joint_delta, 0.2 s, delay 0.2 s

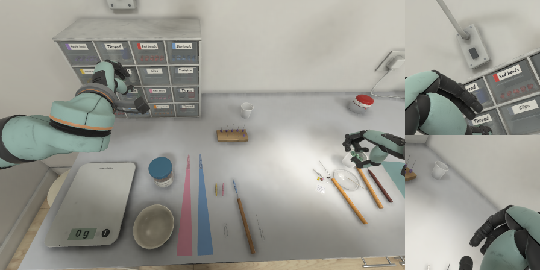R joints -15 83 34 128 -125 63 -161, 459 -386 123, 10 14 -98, 99 2 11, 8, tips 14 25 90, 15 53 91, 5 37 63. L joints 78 65 -52 131 41 -108 140, 608 166 248, 74 -16 -65, -65 -39 -65, 19, tips 13 -24 105, 18 -55 105, 4 -55 105. Torso joints 124. Camera 235 -4 481, 64 -3 -76, -3 -100 1

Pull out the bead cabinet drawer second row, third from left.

R521603350497365452605499t500501500i500501500m500500500 L492453377439224551461501t500500500i500499500m500500500
